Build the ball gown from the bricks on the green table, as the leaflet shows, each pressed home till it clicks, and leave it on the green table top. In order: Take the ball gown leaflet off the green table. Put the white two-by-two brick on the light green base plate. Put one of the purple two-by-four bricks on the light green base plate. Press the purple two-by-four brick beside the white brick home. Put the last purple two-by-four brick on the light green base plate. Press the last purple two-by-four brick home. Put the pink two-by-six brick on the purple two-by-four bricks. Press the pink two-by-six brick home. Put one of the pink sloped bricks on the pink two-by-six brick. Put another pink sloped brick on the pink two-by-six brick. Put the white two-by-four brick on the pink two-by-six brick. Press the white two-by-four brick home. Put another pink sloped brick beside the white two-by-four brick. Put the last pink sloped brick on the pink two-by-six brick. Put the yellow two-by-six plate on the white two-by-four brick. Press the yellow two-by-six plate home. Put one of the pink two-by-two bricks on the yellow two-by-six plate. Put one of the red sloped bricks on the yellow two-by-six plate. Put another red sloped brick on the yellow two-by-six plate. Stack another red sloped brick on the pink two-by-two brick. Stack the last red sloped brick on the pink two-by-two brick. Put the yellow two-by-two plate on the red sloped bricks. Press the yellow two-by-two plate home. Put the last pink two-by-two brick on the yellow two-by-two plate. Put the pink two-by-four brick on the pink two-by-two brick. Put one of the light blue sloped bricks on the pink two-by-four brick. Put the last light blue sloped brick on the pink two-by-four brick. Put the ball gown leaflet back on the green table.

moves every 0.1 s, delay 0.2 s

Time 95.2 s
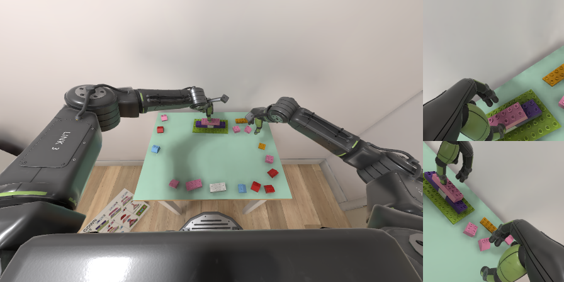C555 R548626358501600500480500598046t515516624i523577625m507578626r490540566l478539559e611584284 L497632384507600506496506400041t515481624i524426626m507425625r490460566l478460559e434558314 E499555

L500500501
hold
hold
hold
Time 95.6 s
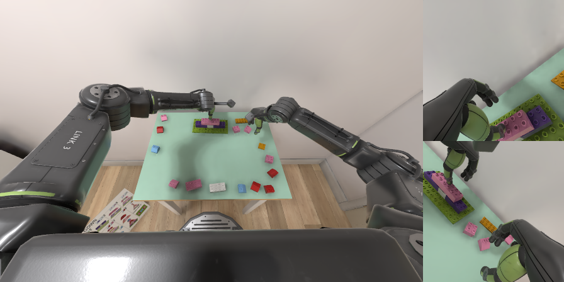C555 R548626358501600500480500598046t515516624i523577625m507578626r490540566l478539559e610584284 L498632386500599512497512401041t515481624i524426626m507426625r490460566l479461560e438558314 E499555

L499501499
L499504499
L499505499
L499505498
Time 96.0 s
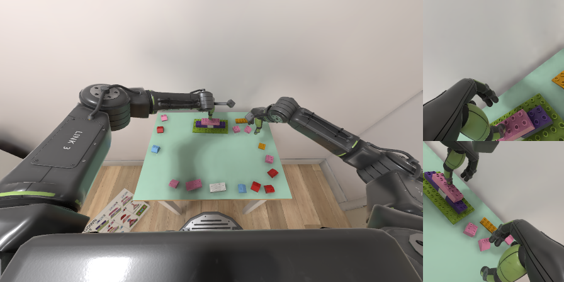C555 R548626358501600500480500598046t515516624i523577625m507578626r490540566l478539559e610584284 L497633386500599512497512401040t515481624i524426626m507426625r490460566l479461560e438559314 E499555

L499506497
L498508497e502503500
L498511498e502504499
L498513498e502507499
